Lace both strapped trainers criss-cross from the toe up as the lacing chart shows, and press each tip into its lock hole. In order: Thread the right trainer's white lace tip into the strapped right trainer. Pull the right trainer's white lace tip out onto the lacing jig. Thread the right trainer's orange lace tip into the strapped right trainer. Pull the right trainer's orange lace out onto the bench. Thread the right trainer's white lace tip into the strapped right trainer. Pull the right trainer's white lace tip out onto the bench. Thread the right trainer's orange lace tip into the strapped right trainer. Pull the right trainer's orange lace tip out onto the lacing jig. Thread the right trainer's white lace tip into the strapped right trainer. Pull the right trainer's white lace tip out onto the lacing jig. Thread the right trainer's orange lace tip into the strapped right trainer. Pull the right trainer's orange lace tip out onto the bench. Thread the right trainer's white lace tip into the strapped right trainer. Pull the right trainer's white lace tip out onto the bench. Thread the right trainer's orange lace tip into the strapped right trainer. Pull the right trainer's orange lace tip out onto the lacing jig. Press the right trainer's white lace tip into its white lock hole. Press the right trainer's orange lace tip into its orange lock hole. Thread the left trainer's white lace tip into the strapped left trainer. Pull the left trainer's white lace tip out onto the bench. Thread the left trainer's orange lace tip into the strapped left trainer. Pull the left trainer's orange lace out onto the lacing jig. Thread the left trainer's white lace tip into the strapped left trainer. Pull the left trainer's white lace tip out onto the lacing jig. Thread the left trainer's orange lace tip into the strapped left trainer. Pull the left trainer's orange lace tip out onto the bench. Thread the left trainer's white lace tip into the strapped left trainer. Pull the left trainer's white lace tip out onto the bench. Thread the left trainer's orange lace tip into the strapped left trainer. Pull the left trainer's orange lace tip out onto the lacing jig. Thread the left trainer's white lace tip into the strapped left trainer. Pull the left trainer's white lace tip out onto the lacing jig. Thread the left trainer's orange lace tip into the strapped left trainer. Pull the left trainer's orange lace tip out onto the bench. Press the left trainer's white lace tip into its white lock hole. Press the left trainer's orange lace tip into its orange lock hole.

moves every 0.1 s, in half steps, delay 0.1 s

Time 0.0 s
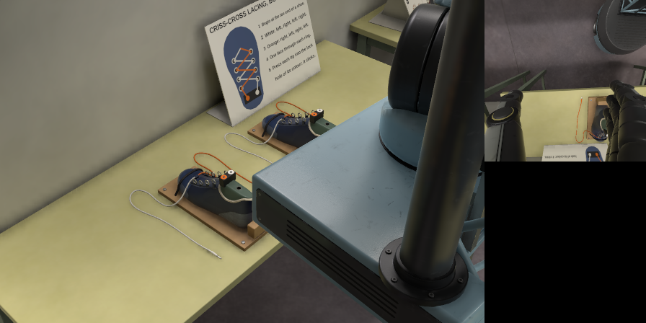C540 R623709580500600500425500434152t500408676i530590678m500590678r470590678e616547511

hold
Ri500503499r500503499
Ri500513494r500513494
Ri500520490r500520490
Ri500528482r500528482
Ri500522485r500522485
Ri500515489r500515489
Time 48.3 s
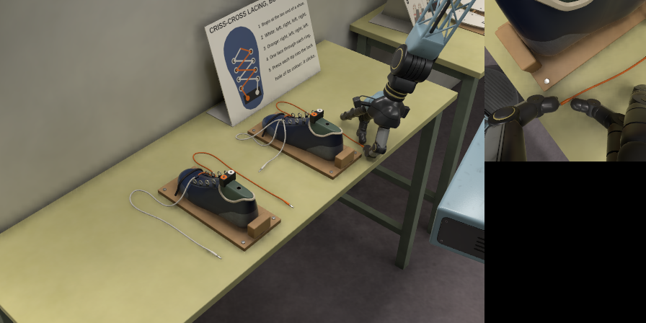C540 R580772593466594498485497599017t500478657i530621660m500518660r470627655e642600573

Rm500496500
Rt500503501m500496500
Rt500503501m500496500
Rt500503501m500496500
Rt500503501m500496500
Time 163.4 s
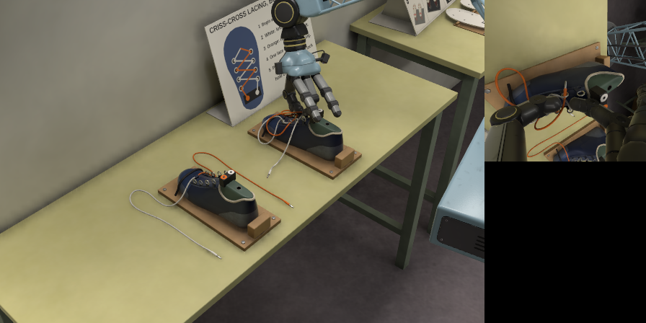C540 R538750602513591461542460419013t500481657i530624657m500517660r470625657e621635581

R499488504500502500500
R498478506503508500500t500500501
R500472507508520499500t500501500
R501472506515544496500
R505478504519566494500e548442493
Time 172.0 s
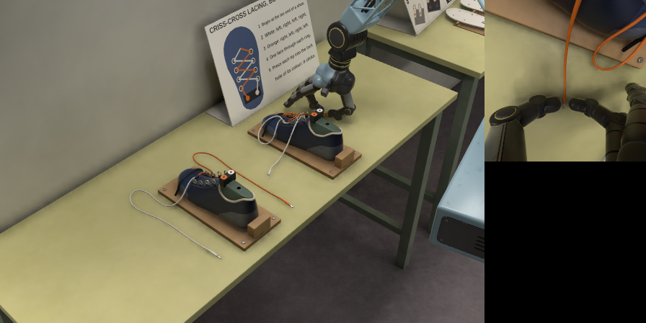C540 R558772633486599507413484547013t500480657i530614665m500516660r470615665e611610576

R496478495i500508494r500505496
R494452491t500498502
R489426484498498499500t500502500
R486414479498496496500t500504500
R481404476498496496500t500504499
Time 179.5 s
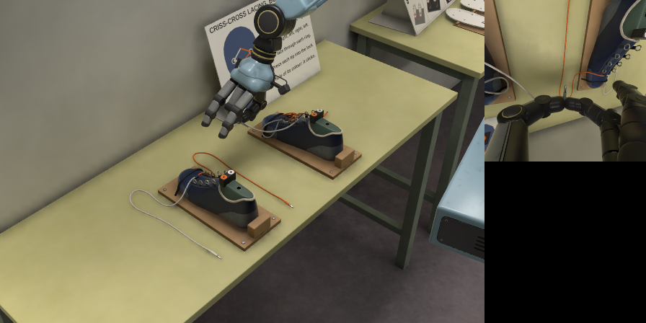C540 R496740582467592478442462428000t500488658i530594676m500508661r470594677e605603574

R553496540486438512500
R557496538484434511500
R564498531483428510500
R572498524482422507500
R577500518482422504500e466566502
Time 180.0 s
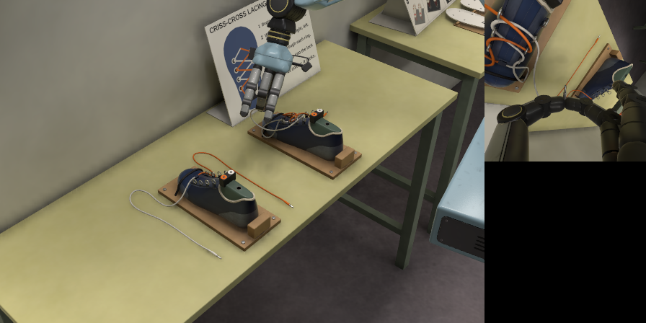C540 R511738592478585452494449414000t500488658i530594676m500508661r470594677e618627580

R580500510483428500500e464558501
R576506502485442496500
R566510499490458497500
R542512497495476496500
R520506497
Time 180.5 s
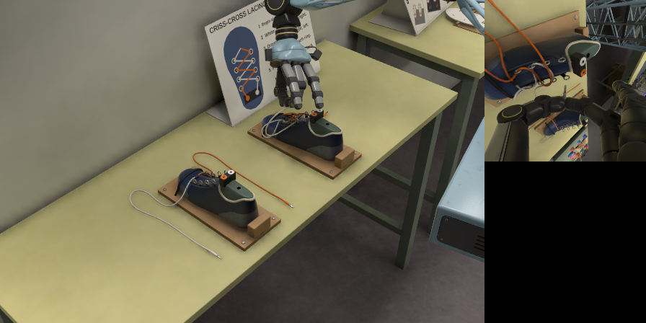C540 R531739595507577436541439432000t500488658i530594676m500508661r470594677e614639580

hold
hold
hold
hold
hold
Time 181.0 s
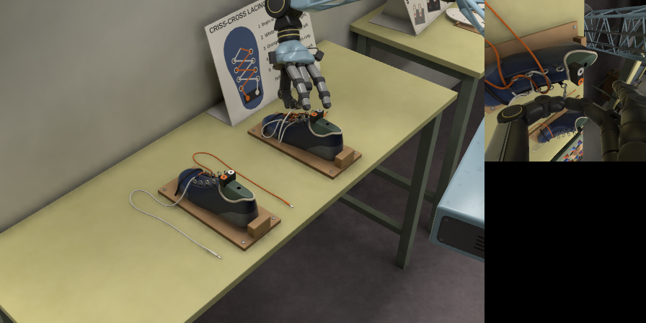C540 R533739594511576436542438434000t500488658i530594676m500508661r470594677e613639580

hold
hold
hold
hold
hold
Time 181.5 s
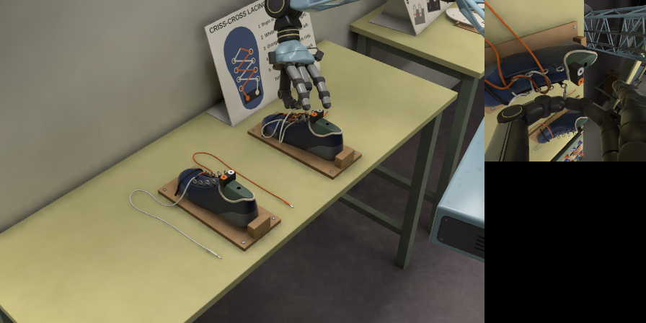C540 R533739594512576436542438434000t500488658i530594676m500508661r470594677e613639580

R510512503
R518524506
R518528506
R510522503
R504512501
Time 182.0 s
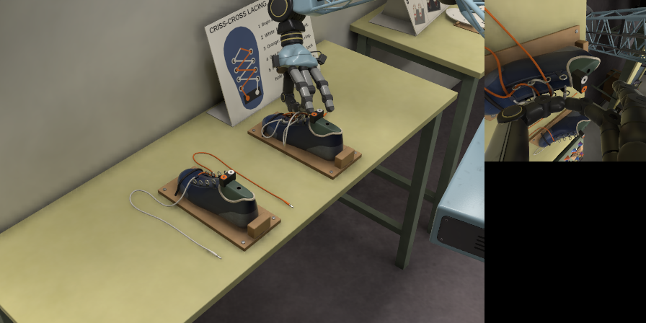C540 R536743595511576436542438434000t500488658i530594676m500508661r470594677e614641580

hold
hold
hold
hold
hold
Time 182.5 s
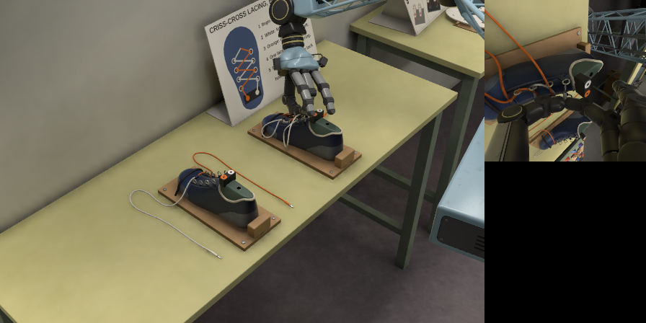C540 R537745595512576436542438434000t500488658i530594676m500508661r470594677e614642580

R506500502
R512500504
R517500508
R517502508
R515502506498496499500
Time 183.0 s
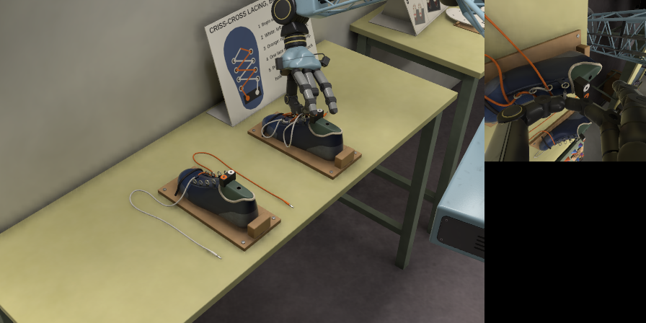C540 R539745596512576436542438434000t500488658i530594676m500508661r470594677e616642580

R514502505496490499500
R508502503490480497500
R504502501486470495500
R503504500485464494500
R506504499486464492500e427536488
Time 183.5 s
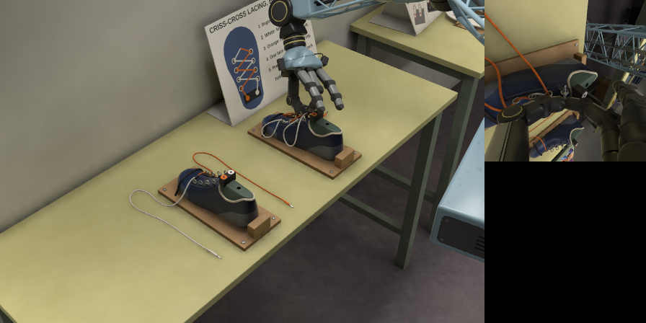C540 R541745597521572434549434444000t500488658i530594676m500508661r470594677e609645580

R504502498490476493500
hold
hold
Rt500517489m500474481
Rt500517488m500473480
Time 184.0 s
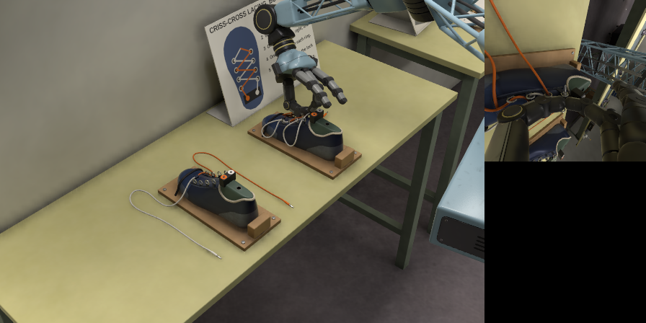C540 R542745597535566434555428458000t500488658i530594676m500508661r470594677e600650578

R502500501500500500500t500515489i500503499m500476482r500503499
Rt500506494i500514493m500488490r500514492
Rt500496499i500519489m500503497r500517491
Rt500493500i500521487m500509499r500526482
Rt500492500i500518487m500510500r500518487
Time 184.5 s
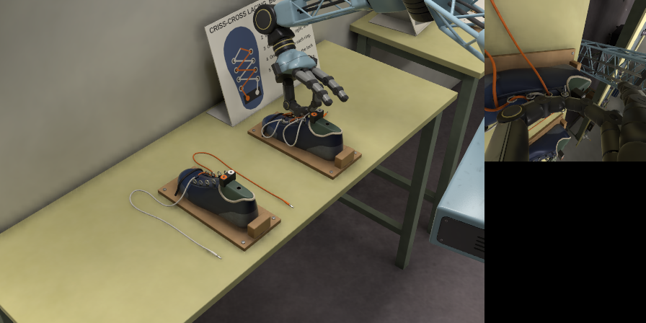C540 R542745597535566434555428458000t500488658i530605671m500508660r470605671e600650578

Rt500492501i500512491r500513490
Rt500494501i500507494m500503501
Rt500495501
Rm500499500
hold
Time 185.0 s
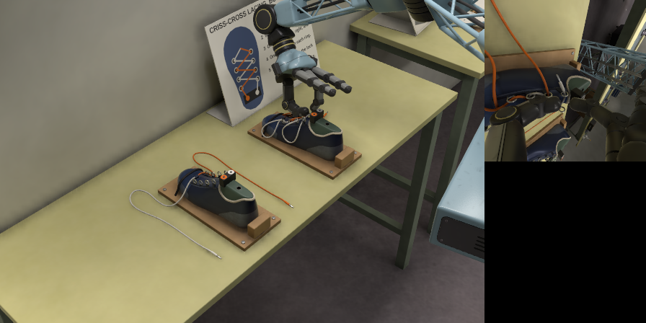C540 R542745597535566434555428458014t500481657i530624658m500517660r470625657e600650578

R499500502
R498496506t500498502
R496490512502504501500
R495484514504508501500
R496478512513524502500t500501501
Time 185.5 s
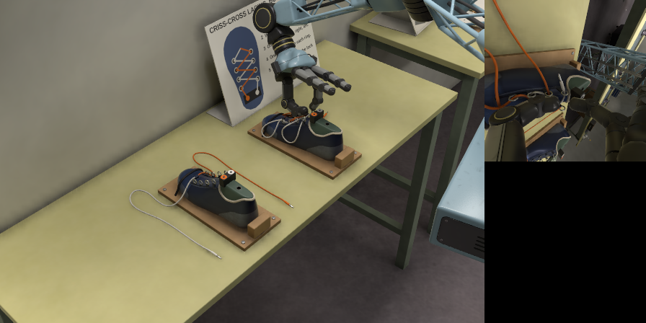C540 R542744598534567434555429457015t500479658i530624657m500517660r470625657e599649578

R501476506525546504500t500502500
R509476504533566502500t500503499
R513482502533578500500e648422506
R512488501530586497500e640426497
R510492500528590493500e621422488
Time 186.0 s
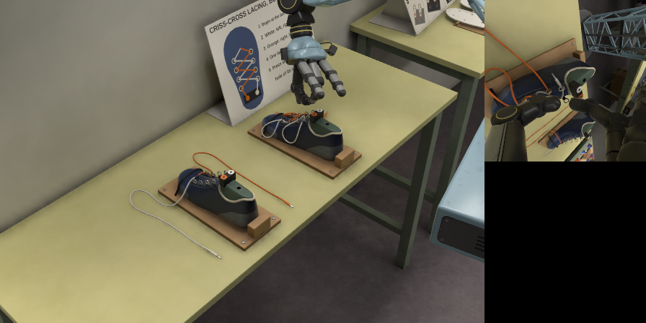C540 R542740601507581442529442424013t500480658i530624657m500517660r470625657e622634581

R510492500526590489500
R510496497521586486500
R508496499518582483500
R509496502514578481500
R507496500513576480500
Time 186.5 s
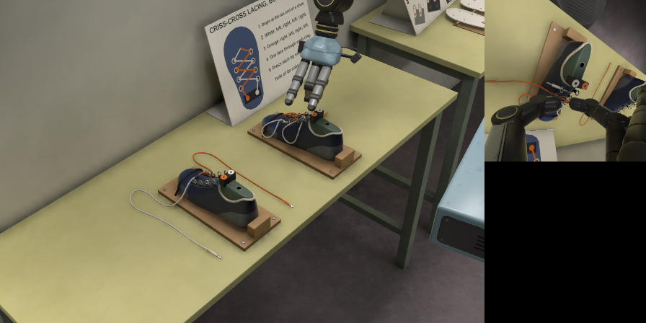C540 R544739601481593467458462417012t500481658i530624657m500517660r470625657e640611576

R506498499508578479500e451414476
R504496501505578476500
R506496502500582473500
R505496504497584470500
R504498505492586471500
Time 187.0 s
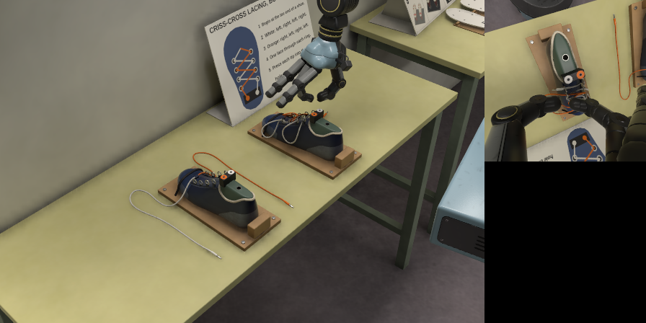C540 R545738602485598486408481466012t500481658i530624657m500517660r470625657e626589570

R505496506488586473500e431480486
R507498508484586475500e450496493
R506500505481586478500
R505508504478588483500
R502514504478586489500
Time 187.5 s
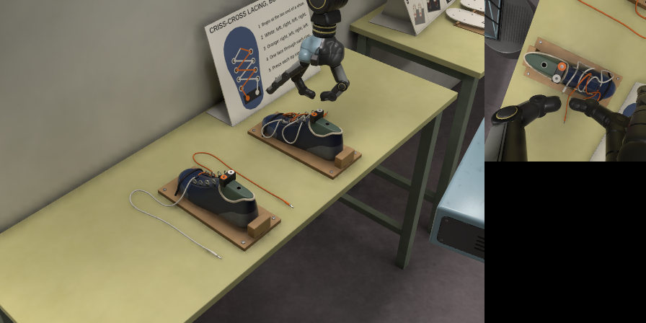C540 R547738603496598481410504543012t500481658i530624657m500517660r470625657e609584566

R502514504485562494500
R500506500492528497500
hold
hold
hold
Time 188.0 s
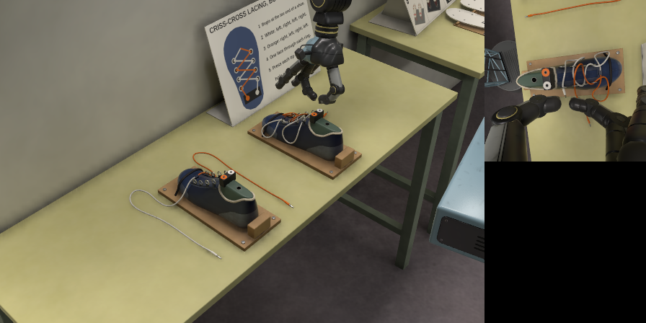C540 R547740604491596473438516577012t500481658i530624657m500517660r470625657e607587568

hold
R500500500
hold
hold
hold
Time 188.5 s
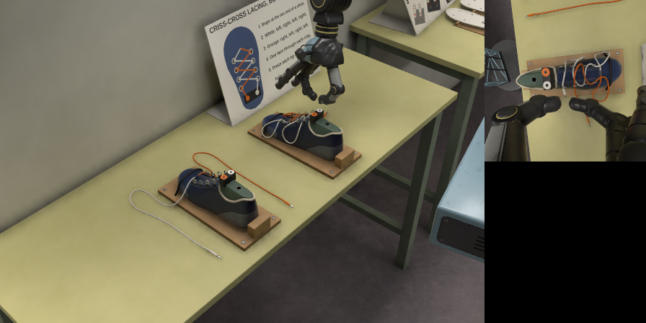C540 R547740604491596473438516577012t500481658i530624657m500517660r470625657e607587568

hold
hold
hold
hold
hold
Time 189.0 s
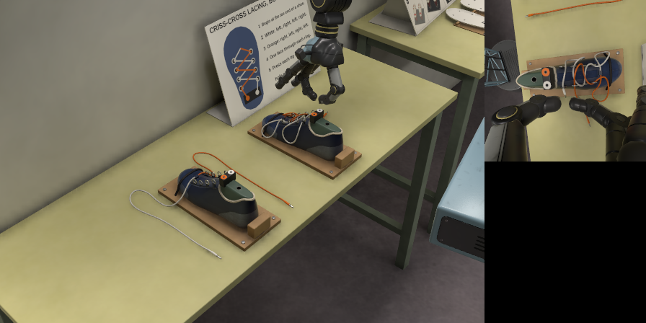C540 R547740604491596473438516577012t500481658i530624657m500517660r470625657e607587568

hold
hold
hold
hold
hold
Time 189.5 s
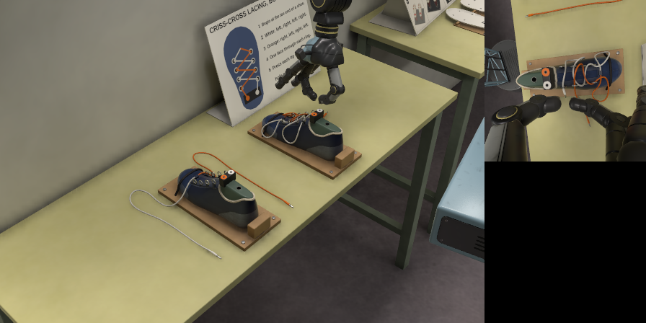C540 R547740604491596473438515577012t500481658i530624657m500517660r470625657e607587568

hold
hold
hold
hold
hold
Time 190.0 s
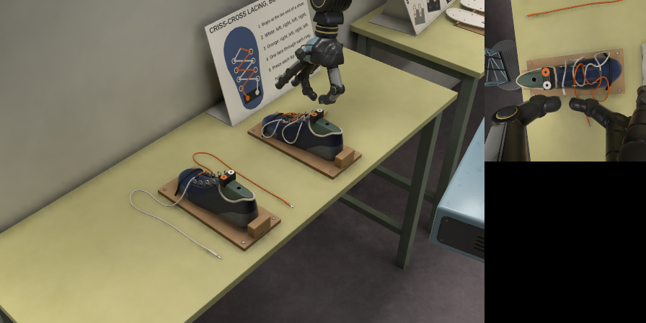C540 R547740604491596473438515577012t500481658i530624657m500517660r470625657e607587568

hold
hold
hold
hold
hold
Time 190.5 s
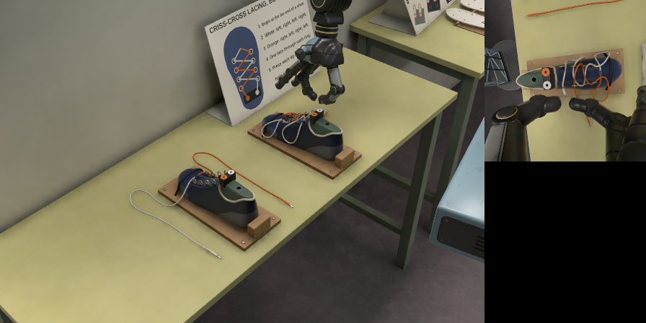C540 R547740604491596473438515577012t500481658i530624657m500517660r470625657e607587568

hold
hold
hold
hold
hold
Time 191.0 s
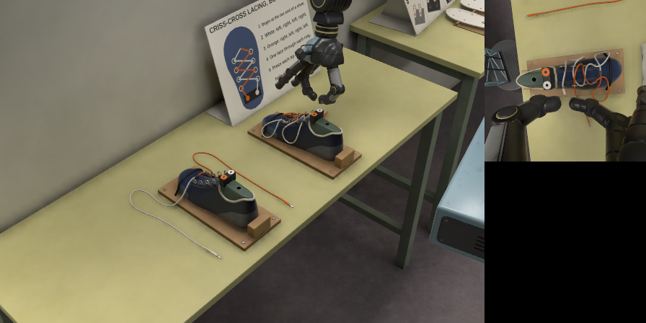C540 R547740604491596473438515577012t500481658i530624657m500517660r470625657e607587568

hold
hold
hold
hold
hold
hold
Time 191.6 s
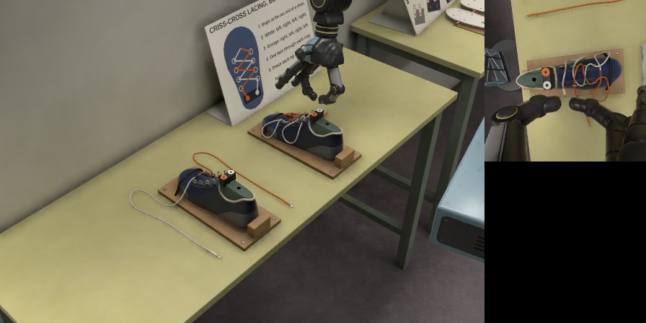C540 R547740604491596473438515577012t500481658i530624657m500517660r470625657e607587568

hold
hold
hold
hold
hold
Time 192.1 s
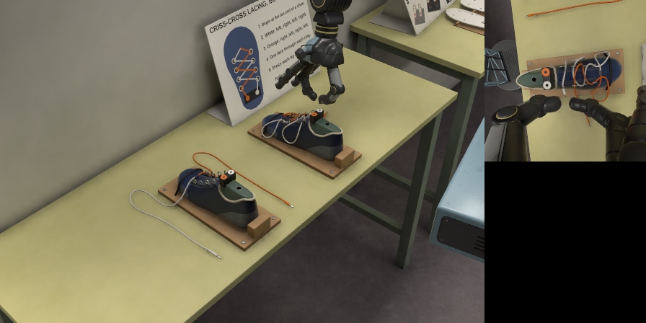C540 R547740604491596473438515577012t500481658i530624657m500517660r470625657e607587568

hold
hold
hold
hold
hold
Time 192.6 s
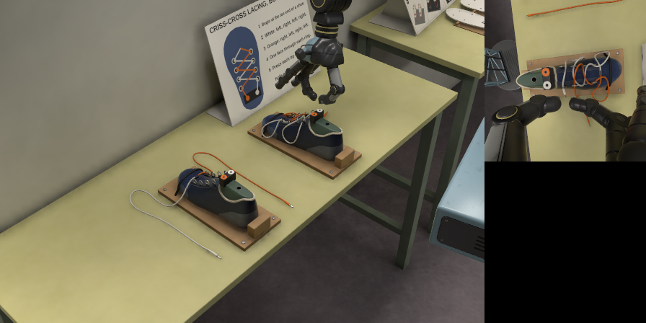C540 R547740604491596473438515577012t500481658i530624657m500517660r470625657e607587568

hold
hold
hold
hold
hold
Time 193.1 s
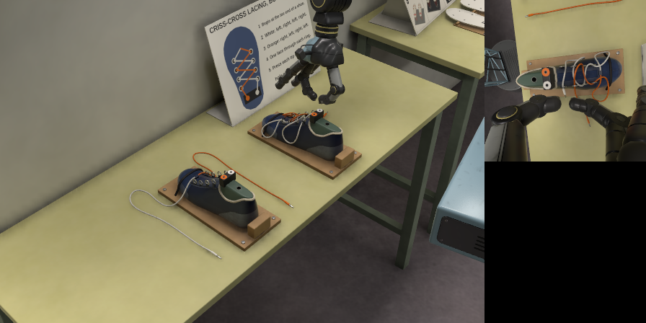C540 R547740604491596473438515577012t500481658i530624657m500517660r470625657e607587568

hold
hold
hold
hold
hold
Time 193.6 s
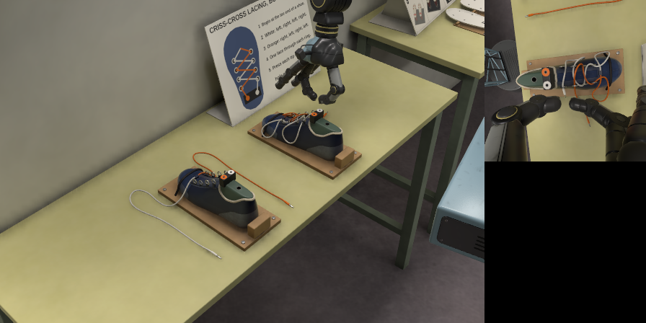C540 R547740604491596473438515577012t500481658i530624657m500517660r470625657e607587568

hold
R500510500489486512500
R500522500479474522500
R504530501472470524500
R500528500473472522500
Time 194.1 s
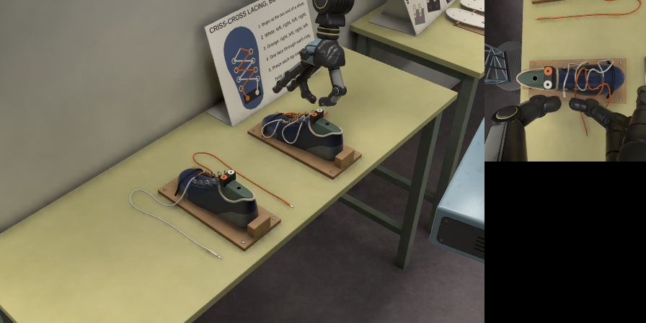C540 R547743604486592463428516567012t500481658i530624657m500517660r470625657e613594571

R496524495481480516500
R498522493488490509500
R499518492495496504500
R498516489
R499508494
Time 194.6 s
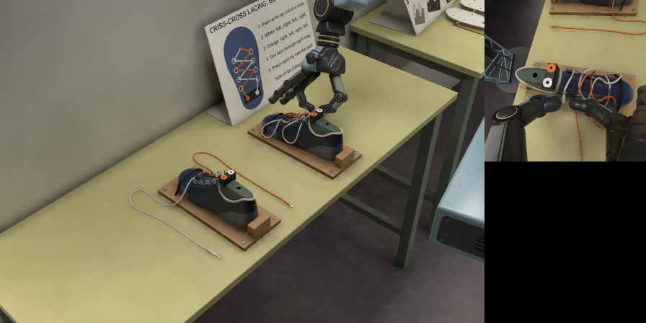C540 R547749602484585450418517555012t500481658i530624657m500517660r470625657e618610577

hold
R500500500
hold
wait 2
Rt500503500m500496500
Rt500505500m500495500
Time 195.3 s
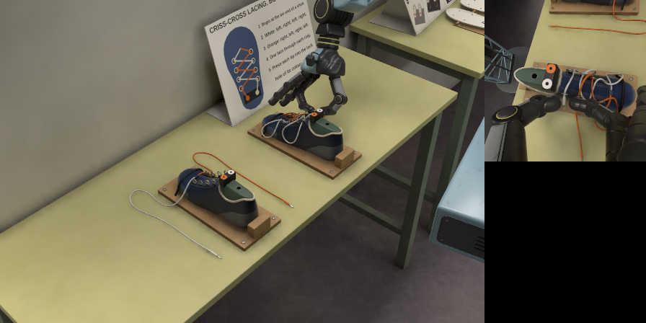C540 R547749601484585450418517555012t500481658i530624657m500517660r470625657e618611577

Rm500495500
Rt500504500m500495500
Rt500504500m500495500
Rt500504500m500495500
Rt500504500
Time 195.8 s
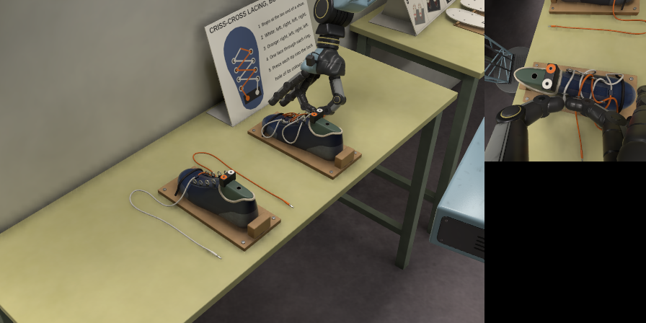C540 R547749601484585450418517555000t500487658i530624657m500509660r470625657e618611577

Rt500502498m500495497
Rt500508494i500494505m500485490r500497503
Rt500514489i500493506m500476482r500493506
R502500501t500516488i500492506m500474480r500491508
R504500505t500517488i500492506m500473480r500492507
